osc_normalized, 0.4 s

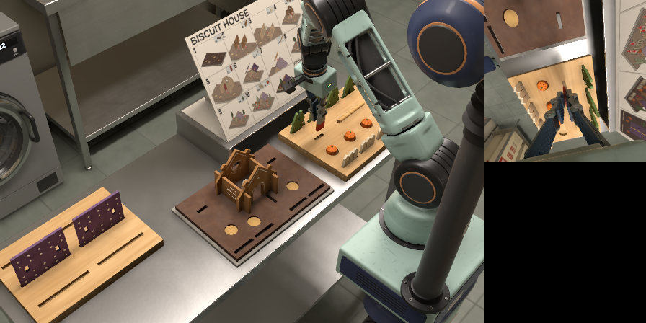R 472 -233 114, 0 -20 -98, 100 0 0, 7. Base. Camera -288 825 1196, 50 -51 -70, -71 -71 0

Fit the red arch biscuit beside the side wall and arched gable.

[0.006, 0.156, 0.185, 0.001, 0.001, 0.241, 0.88, 0.000, 0.000, 0.000]
